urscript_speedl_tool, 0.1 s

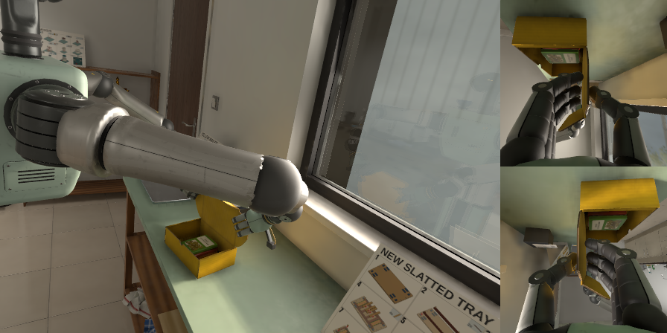R 52 496 896, -46 64 61, -76 7 -65, 10, tips 0 -16 144, 23 11 146, 0 12 146, -23 12 146. L -132 497 1109, 53 64 -56, 76 -7 65, 11, tips 0 17 145, 23 -10 147, 0 -12 146, -23 -11 146. Base. Camera 669, 5 31 95, 99 -15 0

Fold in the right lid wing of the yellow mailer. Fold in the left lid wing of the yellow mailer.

speedl(in_tool([0.000, 0.000, 0.000, 0.00, 0.00, 0.00]), a=5) # right
rq_move(243) # right
set_thumb([0.000, -0.034, 0.001]) # right
set_index([0.000, -0.011, 0.000]) # right
set_middle([0.000, -0.011, 0.000]) # right
set_ring([0.000, -0.011, 0.000]) # right
speedl(in_tool([0.000, 0.000, 0.000, 0.00, 0.00, 0.00]), a=5) # left
rq_move(249) # left
set_thumb([0.000, -0.017, 0.005]) # left
set_index([0.000, 0.014, 0.000]) # left
set_middle([0.000, 0.011, 0.000]) # left
set_ring([0.000, 0.011, 0.000]) # left
set_base([0.000, 0.000, 0.00])
